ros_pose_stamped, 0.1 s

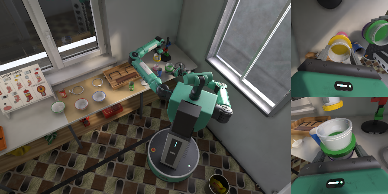R 585 354 62, 16 93 -34, 99 -17 -1, 87. L 607 518 173, 1 1 -100, -54 -84 -1, 65. Base. Camera -931 -5 1618, 55 23 -80, 42 -91 3
right_pose: {position: {x: 0.5846, y: 0.3542, z: 0.0620}, orientation: {x: -0.627, y: -0.524, z: -0.438, w: 0.374}}
right_gripper: {position: 0.0872}
left_pose: {position: {x: 0.6074, y: 0.5176, z: 0.1729}, orientation: {x: -0.960, y: 0.280, z: -0.003, w: 0.004}}
left_gripper: {position: 0.0646}
base: {forward: 0.0000, left: 0.0000, turn_left: 0.000}

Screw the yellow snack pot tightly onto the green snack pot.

right_pose: {position: {x: 0.6033, y: 0.3670, z: 0.0371}, orientation: {x: -0.637, y: -0.514, z: -0.443, w: 0.366}}
right_gripper: {position: 0.0815}
left_pose: {position: {x: 0.6071, y: 0.5174, z: 0.1731}, orientation: {x: -0.960, y: 0.280, z: -0.003, w: 0.004}}
left_gripper: {position: 0.0611}
base: {forward: 0.0000, left: -0.0001, turn_left: -0.001}
